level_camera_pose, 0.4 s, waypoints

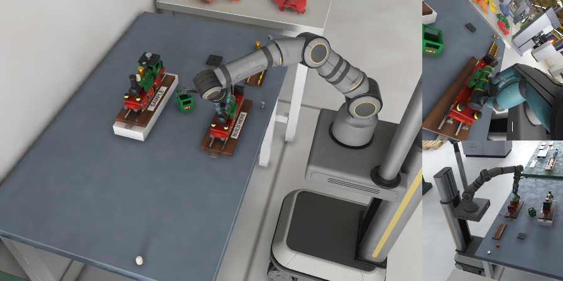R 26 920 981, 2 100 2, 48 -3 88, 12, tips 13 25 104, 20 49 105, 5 50 104. Base. Camera 1061, -1 74 68, 100 1 0
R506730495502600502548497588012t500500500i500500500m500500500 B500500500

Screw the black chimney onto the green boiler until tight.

R507730495503600502571496570000t501511496i499496498m500494498
